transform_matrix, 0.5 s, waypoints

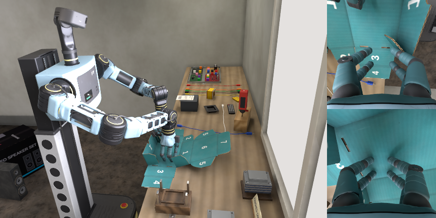R 485 -41 16, 0 0 -100, 25 97 -1, 27, tips 18 -23 130, 19 20 130, -19 20 129, -19 -20 130. L 435 108 67, 5 0 -100, -100 0 -5, 38, tips 18 26 131, 19 -27 131, -19 -27 131, -19 27 132. Base. Camera 686 -1114 776, -18 89 -42, 98 17 -6
right matrix: -0.969 0.247 -0.004 0.485 0.247 0.969 -0.004 -0.041 0.002 -0.005 -1.000 0.016; gripper: 0.027; thumb: 0.018 -0.023 0.130; index: 0.019 0.020 0.130; middle: -0.019 0.020 0.129; ring: -0.019 -0.020 0.130
left matrix: 0.003 -0.998 0.055 0.435 -1.000 -0.003 0.000 0.108 0.000 -0.055 -0.999 0.067; gripper: 0.038; thumb: 0.018 0.026 0.131; index: 0.019 -0.027 0.131; middle: -0.019 -0.027 0.131; ring: -0.019 0.027 0.132
base: 0.000 0.000 0.000

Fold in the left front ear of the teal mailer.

right matrix: -0.967 0.253 0.000 0.485 0.253 0.967 0.003 -0.042 0.001 0.002 -1.000 0.009; gripper: 0.035; thumb: 0.018 -0.025 0.131; index: 0.019 0.025 0.131; middle: -0.019 0.025 0.131; ring: -0.019 -0.025 0.131
left matrix: 0.004 -1.000 0.001 0.408 -1.000 -0.004 -0.002 0.081 0.002 -0.001 -1.000 0.058; gripper: 0.037; thumb: 0.019 0.026 0.131; middle: -0.019 -0.028 0.131
